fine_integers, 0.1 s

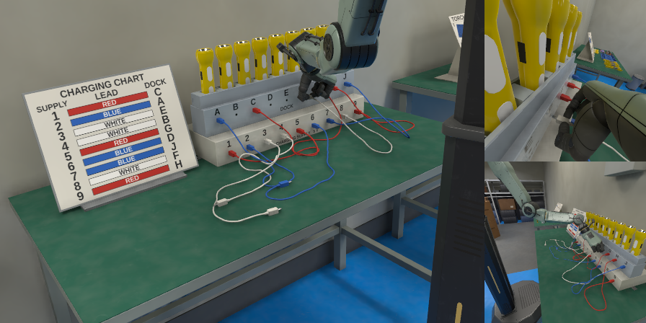R 582 -469 118, 39 -8 -92, -20 -98 0, 1, tips 24 40 128, 25 67 130, 8 55 75, -14 52 67. Base. Camera -315 828 599, 63 -67 -40, -75 -66 -7
58250,-46851,11796,30159,-3088,6289,148,2392,4024,12805,2462,6706,13019,817,5457,7470,-1356,5229,6704,0,0,0

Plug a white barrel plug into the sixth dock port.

58614,-46919,11782,30192,-3031,6328,0,2530,4887,12423,2613,5848,12500,816,5452,7392,-1354,5226,6713,-4,1,2
